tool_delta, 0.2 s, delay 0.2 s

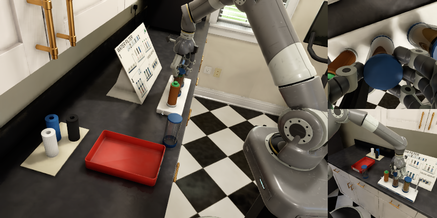R 159 559 1062, 1 100 1, 56 -1 83, 53, tips 0 -38 175, 30 25 178, 0 38 178, -30 19 178. Camera 1640, 8 60 79, 99 -14 0

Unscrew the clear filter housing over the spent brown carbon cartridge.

R503500499501501403485t500528491i500484495m500484497r500486495
